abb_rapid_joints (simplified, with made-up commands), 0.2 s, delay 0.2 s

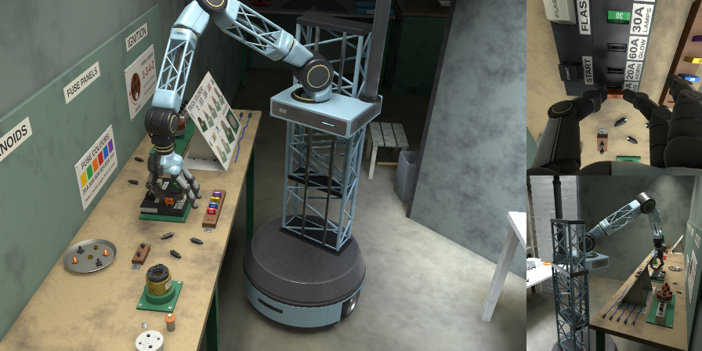R joints 40 52 40 99 -44 46 -98, 735 -148 73, 0 0 -100, -48 88 0, 22, tips 0 -23 175, 30 94 176, 0 23 178, -30 95 176. Torso joints 575. Camera 1707 895 1003, -71 -48 -52, -57 82 2
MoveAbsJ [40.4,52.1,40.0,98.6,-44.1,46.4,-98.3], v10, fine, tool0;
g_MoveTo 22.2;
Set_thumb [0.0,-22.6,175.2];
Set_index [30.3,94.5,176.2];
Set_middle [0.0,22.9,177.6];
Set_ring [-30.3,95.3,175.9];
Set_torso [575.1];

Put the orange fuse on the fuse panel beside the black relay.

MoveAbsJ [40.0,52.9,39.3,98.5,-44.7,45.6,-97.9], v30, fine, tool0;
g_MoveTo 7.6;
Set_thumb [0.0,-1.6,166.3];
Set_index [30.3,94.1,176.4];
Set_middle [0.0,-11.4,161.8];
Set_ring [-30.3,95.4,175.9];
